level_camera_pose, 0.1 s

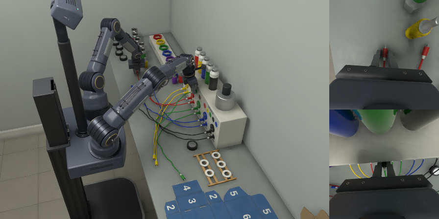R 169 1143 1517, 24 97 6, 28 -1 -96, 13. L -196 1285 1929, -6 93 35, 98 0 18, 21. Base. Camera 1301, 0 65 76, 100 0 0
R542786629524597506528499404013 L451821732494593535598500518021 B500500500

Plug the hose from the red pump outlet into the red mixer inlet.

R544785629526596508528500404000 L451822732494593535598500518000
